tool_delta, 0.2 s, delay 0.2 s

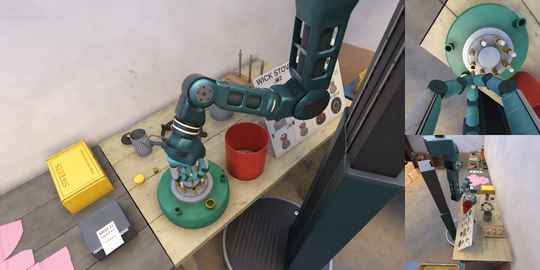R -78 526 359, 0 100 0, 65 0 76, 2, tips 0 -7 152, 8 5 152, -9 5 152. Base. Camera 707, -6 72 69, 100 9 0

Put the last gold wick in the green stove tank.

R500501526500501500498t500511494i484492490m516491489 B500500500
